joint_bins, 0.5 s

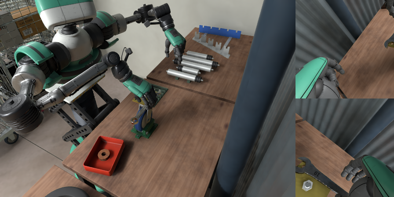R joints 99 49 -79 122 -115 80 -112, 483 -72 210, 0 10 -99, 99 13 1, 38, tips 15 20 124, 21 73 126, 4 73 125, -13 74 122, -28 76 109. L joints 97 73 -68 121 85 -75 28, 471 217 255, -1 0 -100, -93 38 0, 48, tips 15 -4 123, 15 -90 124, 6 -44 74, -10 -40 66, -22 -39 59. Torso joints 235. Base. Camera 852 -610 772, -42 64 -64, 86 51 -6

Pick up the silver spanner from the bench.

126 117 124 125 121 129 136 99 128 128 128 128 128 128 128 128 128 128 128 128 128 128 128 119 163 140 99 172 132 41 125 128 128 128 128 128 128 128 128 128 128 128 128 128 128 128 128 128 128 128
